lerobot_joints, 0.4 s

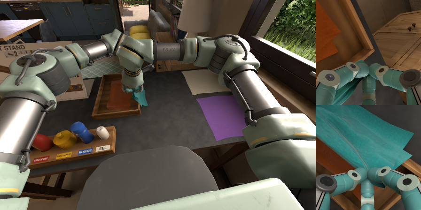R joints 98 14 -90 98 -134 97 60, 550 33 114, 38 13 -91, -92 6 -38, 2, tips 0 -10 147, 8 3 146, -8 3 146. L joints 96 8 -98 53 -122 69 35, 761 29 111, 57 -12 -81, 82 8 57, 2, tips 0 9 146, 7 -3 146, -9 -5 147. Torso joints 251. Base. Head -10 48. Camera 105 -14 484, 65 -12 -75, -17 -98 0
{"right_j1.pos": 98.1, "right_j2.pos": 13.6, "right_j3.pos": -90.4, "right_j4.pos": 98.5, "right_j5.pos": -133.6, "right_j6.pos": 96.6, "right_j7.pos": 59.5, "right_grip.pos": 2, "right_thumb_x.pos": 0.0, "right_thumb_y.pos": -10.4, "right_thumb_z.pos": 146.9, "right_index_x.pos": 7.9, "right_index_y.pos": 2.7, "right_index_z.pos": 145.8, "right_middle_x.pos": -8.1, "right_middle_y.pos": 3.3, "right_middle_z.pos": 146.1, "left_j1.pos": 96.2, "left_j2.pos": 7.6, "left_j3.pos": -97.9, "left_j4.pos": 53.5, "left_j5.pos": -122.0, "left_j6.pos": 68.9, "left_j7.pos": 35.2, "left_grip.pos": 2, "left_thumb_x.pos": 0.0, "left_thumb_y.pos": 9.2, "left_thumb_z.pos": 146.0, "left_index_x.pos": 7.5, "left_index_y.pos": -3.2, "left_index_z.pos": 146.1, "left_middle_x.pos": -9.3, "left_middle_y.pos": -4.5, "left_middle_z.pos": 146.7, "t1.pos": 250.9, "forward.pos": 0.0, "left.pos": 0.0, "turn_left.pos": 0.0, "pan.pos": -10.0, "tilt.pos": 48.1}

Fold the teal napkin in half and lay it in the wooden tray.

{"right_j1.pos": 94.8, "right_j2.pos": 10.2, "right_j3.pos": -90.2, "right_j4.pos": 97.1, "right_j5.pos": -137.4, "right_j6.pos": 93.8, "right_j7.pos": 63.9, "right_grip.pos": 0, "right_thumb_x.pos": 0.0, "right_thumb_y.pos": -9.4, "right_thumb_z.pos": 146.5, "right_index_x.pos": 4.2, "right_index_y.pos": 2.5, "right_index_z.pos": 144.2, "right_middle_x.pos": -4.2, "right_middle_y.pos": 2.1, "right_middle_z.pos": 144.4, "left_j1.pos": 95.6, "left_j2.pos": 10.4, "left_j3.pos": -99.9, "left_j4.pos": 55.7, "left_j5.pos": -123.2, "left_j6.pos": 69.0, "left_j7.pos": 34.2, "left_grip.pos": 0, "left_thumb_x.pos": 0.0, "left_thumb_y.pos": 7.3, "left_thumb_z.pos": 145.2, "left_index_x.pos": 4.1, "left_index_y.pos": -1.8, "left_index_z.pos": 144.4, "left_middle_x.pos": -3.8, "left_middle_y.pos": -2.6, "left_middle_z.pos": 144.4, "t1.pos": 250.9, "forward.pos": 0.0, "left.pos": 0.1, "turn_left.pos": 0.0, "pan.pos": -10.1, "tilt.pos": 48.1}
